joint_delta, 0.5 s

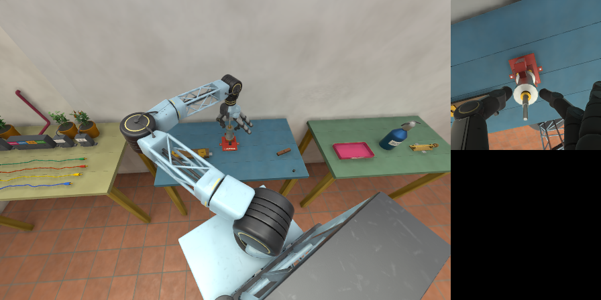R joints -27 85 -89 110 86 88 55, 622 -266 169, 0 0 -100, -74 -68 0, 53, tips 0 -39 175, 30 125 157, 0 37 178, -30 124 157. Torso joints 485. Camera 3 163 926, 51 -33 -80, -54 -84 0

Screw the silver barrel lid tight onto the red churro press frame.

R499482510500488485016501t500499500i500500500m500501500r500500500 T497
